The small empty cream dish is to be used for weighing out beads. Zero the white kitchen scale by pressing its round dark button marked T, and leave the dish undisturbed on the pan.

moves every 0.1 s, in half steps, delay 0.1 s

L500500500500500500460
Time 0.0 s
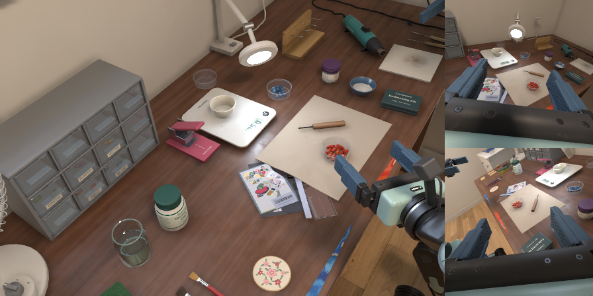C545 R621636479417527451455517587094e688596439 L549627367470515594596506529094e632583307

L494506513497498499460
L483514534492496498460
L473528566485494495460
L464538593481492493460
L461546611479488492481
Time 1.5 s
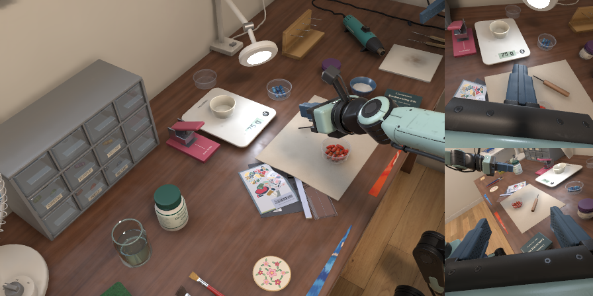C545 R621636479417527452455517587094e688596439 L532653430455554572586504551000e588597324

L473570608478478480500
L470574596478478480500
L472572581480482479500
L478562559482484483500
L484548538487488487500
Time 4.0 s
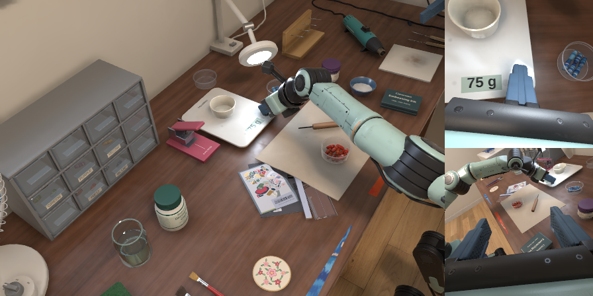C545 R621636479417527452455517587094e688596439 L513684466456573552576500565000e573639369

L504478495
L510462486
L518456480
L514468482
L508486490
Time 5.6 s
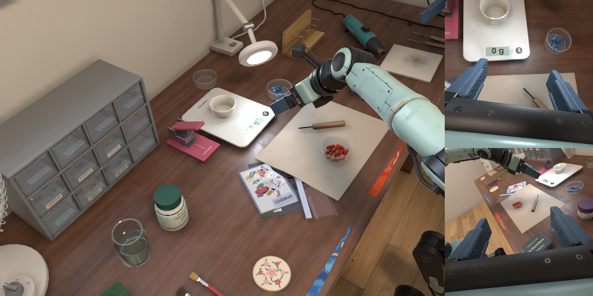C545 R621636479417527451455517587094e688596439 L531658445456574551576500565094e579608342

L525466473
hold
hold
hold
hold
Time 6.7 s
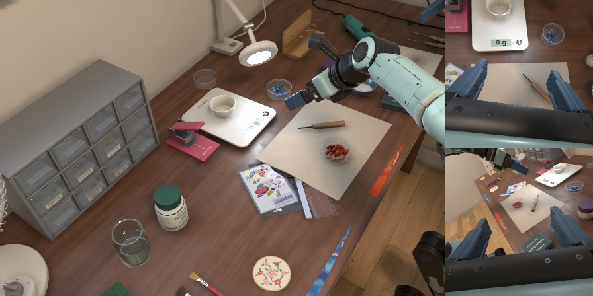C545 R621636479417527451455517587094e688596439 L535652440456574551576500565094e581604338

done
